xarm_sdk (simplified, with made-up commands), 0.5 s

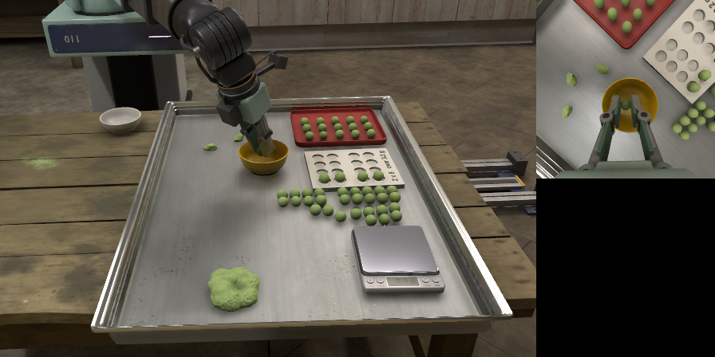R 550 357 48, -26 25 -93, 70 72 0, 16. Camera 1375 340 494, -85 3 -53, 4 100 -2
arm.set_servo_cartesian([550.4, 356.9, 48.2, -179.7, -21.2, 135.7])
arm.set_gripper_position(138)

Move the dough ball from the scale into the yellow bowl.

arm.set_servo_cartesian([550.2, 356.9, 34.9, -179.7, -21.2, 135.7])
arm.set_gripper_position(192)
